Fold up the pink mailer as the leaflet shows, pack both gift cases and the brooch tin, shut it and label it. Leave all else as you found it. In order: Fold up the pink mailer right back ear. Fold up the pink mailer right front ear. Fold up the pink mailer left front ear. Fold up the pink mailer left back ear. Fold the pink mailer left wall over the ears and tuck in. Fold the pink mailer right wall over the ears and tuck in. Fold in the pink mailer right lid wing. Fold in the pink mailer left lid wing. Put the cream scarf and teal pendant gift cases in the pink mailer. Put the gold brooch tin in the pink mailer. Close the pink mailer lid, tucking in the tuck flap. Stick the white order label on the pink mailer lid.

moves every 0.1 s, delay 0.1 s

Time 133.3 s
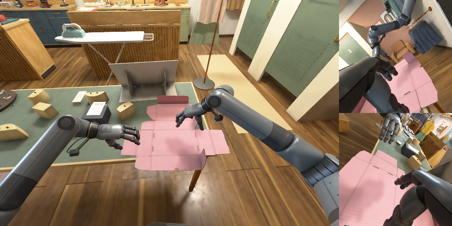C546 R526629355499600497404500527096t517487622i529606623m506607625r487540566e602589280 L458630330542591505410542489072t517501623i528404625m506422620r484417620e391604244 E503546

Lt500511499i501491499m500534457r503544457
Lt500507499m500516467r501524458
hold
Lm500501494r500501491
Lr500500495
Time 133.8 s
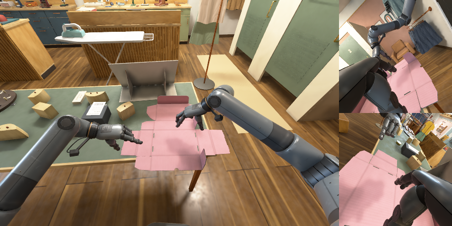C546 R526629355499600497404500527096t517487622i529606623m506607625r487540566e602589280 L458630330542591505410542489071t516512622i529395624m506456576r487460571e391604244 E503546

R499502497500503500500 L501504498500501499500t500496501i499504501
R497509492500509500500 L503513493500503497500t500491502i499510501
R496519488500512500500 L505520489501504496500t500490501i499512500r500500499
R497530490500509500500 L506522488501504496500t500489499i499511497
R498538494500505500500 L506523489500505495500t500489494i499512490
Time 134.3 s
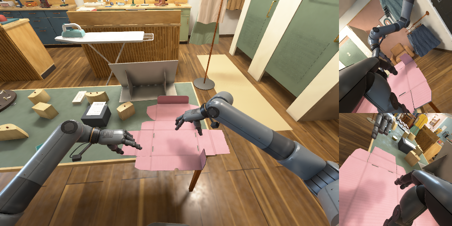C546 R525637351499600497408500540096t517487622i529606623m506607625r487540566e603594275 L460637326547588503412547494052t517501623i528409624m506456575r487460567e393606241 E503546

R499541498 L505524489500505495500t500488488i499513485
R500538500 L504523491501504496500t500488486i499511488
R500531500 L504521493500503497500t501490490i500503494
R500521499 L503520496t501496495i500502498
R501512499m500501500 L502520499500501500500t500501500
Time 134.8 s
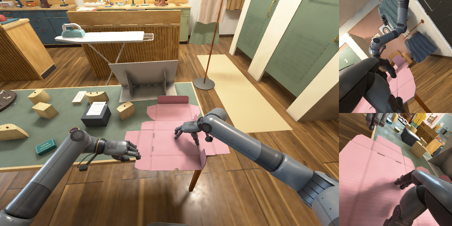C546 R524653351497600498409498542096t517487622i529606623m506606624r487540566e600599273 L462649322553585500415553499027t518483608i527424609m506456575r487460567e397610240 E503546

L502520501t500499499i500505499m500500499r500500499
L501520502i500501500m500500501
Rm500501501 L502518502t500498499m500500501
L507513502
L511509502r500500501
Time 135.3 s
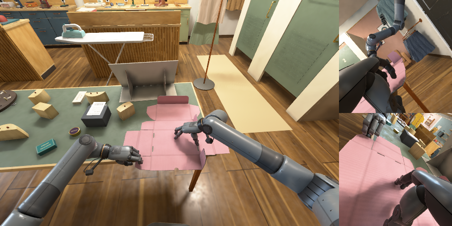C546 R524654351496600499409497542096t517487622i529606623m506606624r487540566e600600272 L464659322553585500415553500025t518482607i527426609m506456575r487460566e400613242 E503546

Rm500502502 L514504502
L515501502
L515500502
Rt500501500m500503501 L512500502
L506500502
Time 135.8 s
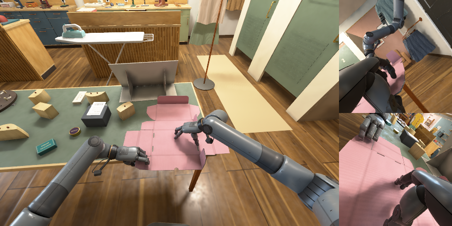C546 R524654351496600500409496542096t517487622i529606623m506606625r487540566e600600272 L472660322553585500415553500025t518482607i527425609m506456575r487460567e402615243 E503546

hold
hold
R501511499m500504501 L500487502
R501513500 L502473502
L508469502
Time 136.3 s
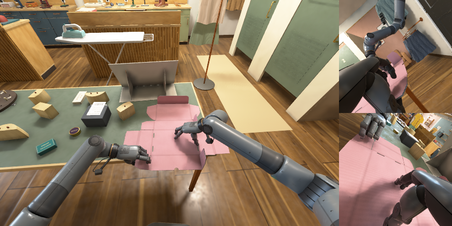C546 R524654352495600500409496542096t517487622i529606623m506606625r487540566e600600272 L473654322553585500415553500025t517482608i527425609m506456575r487460567e401614243 E503546

Rt501501500 L514473503
R500513500m500504500 L521478505
Rm500505500 L527484505
L531493504500500502500
L533502504500500506500
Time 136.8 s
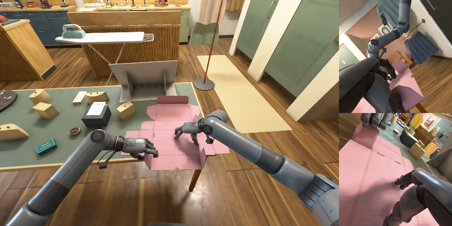C546 R524654352495600500409496542096t517488621i529606623m506606624r487540566e600600272 L485643322552586500414552500025t518483608i527425609m506456575r487460567e402614246 E503546

Rt500499499 L531511503499500508500
Rt500496498m500506501 L527518503499500508500
L521525503500499508500
Rt499496498 L516527503500499507500
Rt500500501m500506500 L508518503t499500500
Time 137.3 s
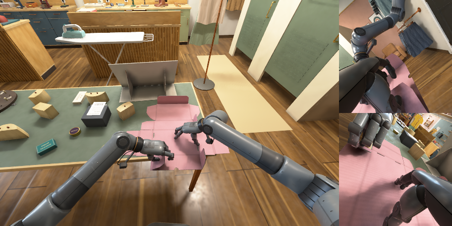C546 R524654352495600501409495542096t517484619i529606623m506606625r487540566e600600272 L498653322538592500408538500025t518482607i527425609m506456575r487460567e407617253 E503546

Rt500502502m500506500 L501504503
Rt500503502 L495486502t499500501
Rm500506500 L490470502500500500500
Rt500504502 L481466502500500501500
L473470502499500503500
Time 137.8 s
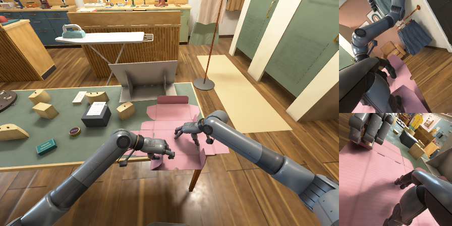C546 R524654352495600500409495542096t517485621i529606623m506607625r487540566e600600272 L494643322536593501407536500025t517482608i527425609m506456575r487460567e403614254 E503546

Rt500504502 L466475502499500504500
Rt500504501 L465480505499501505500
Rt500504501 L470489521499501505500
Rt500505501 L476498539499500504500
Rm500504500 L478503548499500504500
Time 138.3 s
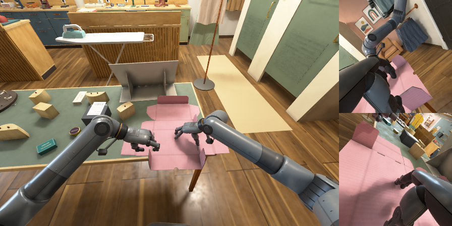C546 R524654352496600500409496542096t517487621i529606623m506608624r487540566e600600272 L478634330528596500404528500025t517482608i527425609m506456575r487460567e397607259 E503546

L480506548500500505500
Rm500503500 L482511546500500504500
Rm500502501 L485516545500500504500
Rt501502501 L487519546500500504500
Rm500501501 L487520546500499504500
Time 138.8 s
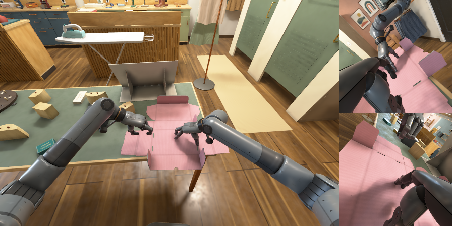C546 R524654352496600500409496542096t517488622i529606623m506609624r487540566e600600272 L469641355520598500402520500025t517482608i527425609m506456575r487460567e403604277 E503546

L487521546500499503500
Rm500501501 L487521545500500503500
L489523540500500503500
L492525534500499503500
L496528521
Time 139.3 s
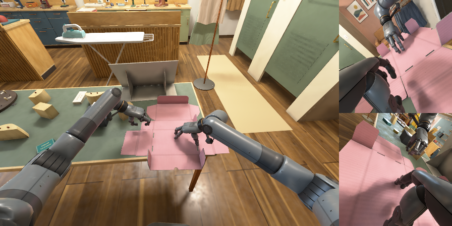C546 R524654352496600500409496542096t517487622i529606623m506608624r487540566e600600272 L463652377515599499401515500025t517482608i527425609m506456575r487460567e416598295 E503546

Rm500501502 L500528509
L506519503501500501500
Rm500500502 L511507503
Rt500503500 L515506502
L515506502
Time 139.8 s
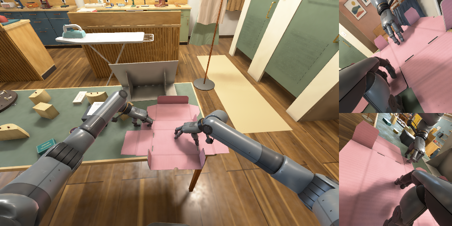C546 R524654352496600500409496542096t517487622i529606623m506608625r487540566e600600273 L467658379513599501401513500025t517482607i527425609m506456575r487460567e421598298 E503546

Rm500500501 L510506501
Lt500499500
R501513499t500503501 L507506501t500498499
R502513499t500504501 Lt500497499
R502513499496500497500 L507506501t500496499
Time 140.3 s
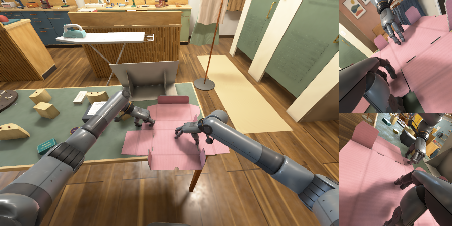C546 R524654352496600500409496542096t517490622i529606623m506607625r487540566e601600272 L468658379512599501401512500028t517485608i527425609m506456575r487460567e422598298 E503546

hold
L504503501t500495499
Rt501503501 L501499501
L501494501t500494498
R501513499 L503489501
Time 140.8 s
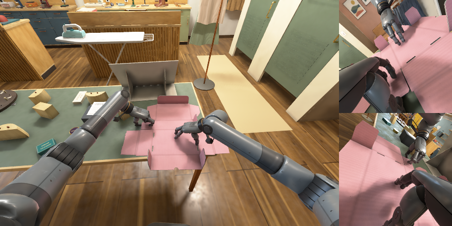C546 R524654352496600500409496542096t517491622i529606623m506608625r487540566e601600272 L467657379513599501401513500027t517484608i527425609m506456575r487460567e421598297 E503546

L506485501
Rm500500501 L509484501t500495499
Rt501502500 L512484501
R501513499 L512486501
Rt501501500 L509492501
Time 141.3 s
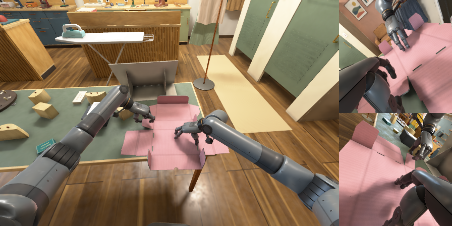C546 R524654352496600500409496542096t517490622i529606623m506608625r487540566e601600272 L470648379513599501401513500025t517482607i527425609m506456575r487460567e419597297 E503546

Rm500499501 L504500501499500499500t501495499
L491512501499500493500
L480522501499500487500t501496500
L482525501500500486500
L492521502500500488500t500502501
